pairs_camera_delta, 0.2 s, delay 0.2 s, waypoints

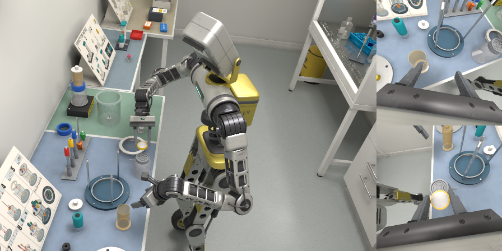R -203 78 1607, 0 100 0, -98 0 -19, 46. L -180 279 1398, -63 32 70, 52 -49 70, 80. Base. Camera 2048, 12 -77 -63

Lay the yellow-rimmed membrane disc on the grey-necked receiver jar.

R: position x=+0 y=-1 z=+0 grip=-4 | L: position x=-6 y=+3 z=-13 rotation rx=+0.1 ry=-0.2 rz=+0.2 | base forward=+0 left=+0 turn_left=+0.0
